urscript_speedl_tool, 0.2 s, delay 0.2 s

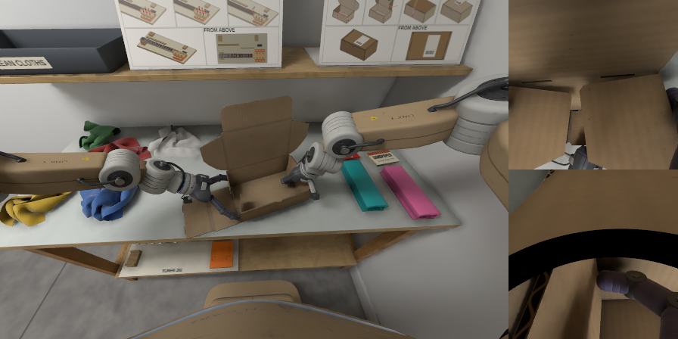R 146 502 378, -9 92 39, -98 0 -22, 11, tips 0 -18 130, 0 10 128. L -66 481 305, 74 65 18, -24 0 97, 126, tips 0 72 146, 0 -82 140. Base. Head -3 49. Camera 1308, 0 75 66, 100 0 0

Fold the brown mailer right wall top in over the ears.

speedl(in_tool([-0.004, 0.001, 0.000, -0.02, 0.00, -0.06]), a=5) # right
rq_move(234) # right
set_thumb([0.000, 0.000, 0.000]) # right
set_index([0.000, 0.000, 0.000]) # right
speedl(in_tool([0.000, 0.000, 0.000, 0.00, 0.00, 0.00]), a=5) # left
rq_move(0) # left
set_thumb([0.000, 0.016, -0.005]) # left
set_index([0.000, 0.009, 0.015]) # left
set_base([0.000, 0.000, 0.00])
set_head([0.00, 0.00])
